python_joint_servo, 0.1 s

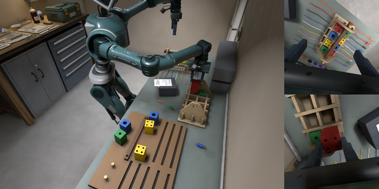R joints 84 36 -78 66 -98 97 140, 580 -264 1000, -1 0 -100, -94 34 1, 43. L joints 110 28 -87 88 -72 103 -118, 468 110 1163, 0 0 -100, 0 100 0, 110. Torso joints 425. Base. Camera 321 -1100 1599, -6 76 -65, 100 5 -3
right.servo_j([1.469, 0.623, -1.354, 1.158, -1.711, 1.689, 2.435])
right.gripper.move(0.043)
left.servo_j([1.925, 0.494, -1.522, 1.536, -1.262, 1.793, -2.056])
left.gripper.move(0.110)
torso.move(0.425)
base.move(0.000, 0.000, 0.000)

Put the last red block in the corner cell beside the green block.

right.servo_j([1.456, 0.616, -1.358, 1.147, -1.719, 1.670, 2.430])
right.gripper.move(0.033)
left.servo_j([1.924, 0.495, -1.521, 1.537, -1.261, 1.793, -2.057])
